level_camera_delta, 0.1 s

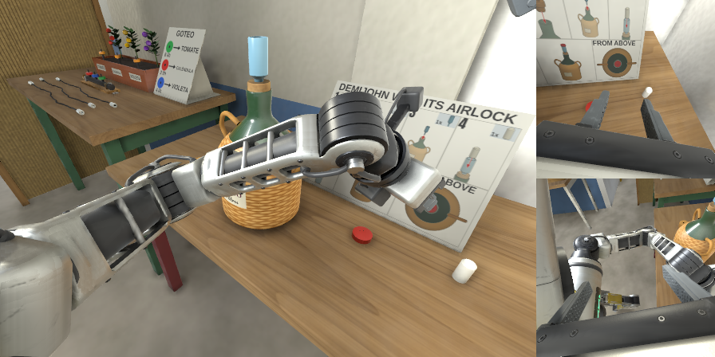R 83 -12 70, -71 61 34, 42 0 91, 110. L 223 236 309, 67 64 37, 48 1 -88, 50. Base. Camera 431, 0 56 83, 100 0 0

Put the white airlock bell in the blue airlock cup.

R500500500 L538533485500505499500 B500500500
